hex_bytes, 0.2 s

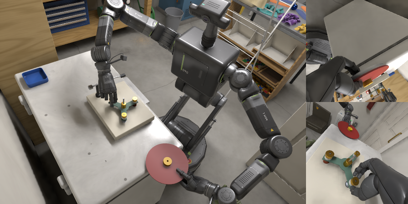R -119 811 708, 0 100 0, 36 0 -93, 26, tips 15 26 124, 24 68 126, 7 68 125, -10 40 66, -21 39 60. L 203 900 387, -75 -24 62, 18 -97 -15, 10, tips 15 -35 124, 24 -60 125, 7 -60 125, -10 -43 56, -22 -41 51. Base. Camera 1756, 8 75 65, 99 -10 0

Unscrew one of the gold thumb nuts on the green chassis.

80680380080080374CD2F7FC83C8008057B88008007BF800800800800800800800800800800800800800FFF800800800800800800800800800800800800800800800800800800
